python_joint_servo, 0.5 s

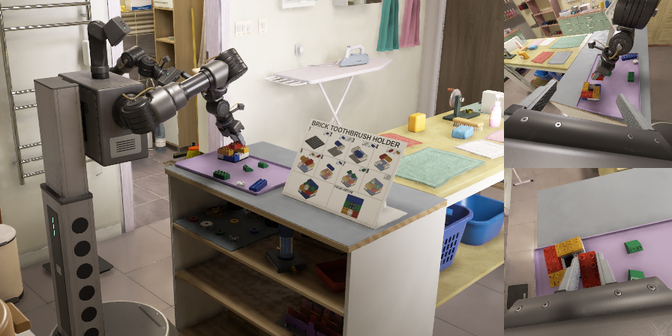R joints 112 4 -125 100 -51 -19 -5, 621 -45 96, 56 9 -82, 16 -99 0, 30. L joints 68 54 -36 132 -64 -4 -101, 506 167 291, 49 -75 -44, -85 -32 -42, 110. Torso joints 716. Base. Camera -842 -2090 870, 56 75 -33, 80 -60 0
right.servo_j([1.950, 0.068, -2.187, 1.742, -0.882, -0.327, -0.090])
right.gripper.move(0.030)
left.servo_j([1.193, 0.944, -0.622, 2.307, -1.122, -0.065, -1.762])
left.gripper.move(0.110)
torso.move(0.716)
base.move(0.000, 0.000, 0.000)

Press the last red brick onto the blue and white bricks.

right.servo_j([1.906, 0.053, -2.190, 1.666, -0.791, -0.315, -0.261])
right.gripper.move(0.000)
left.servo_j([1.193, 0.945, -0.622, 2.307, -1.121, -0.064, -1.762])
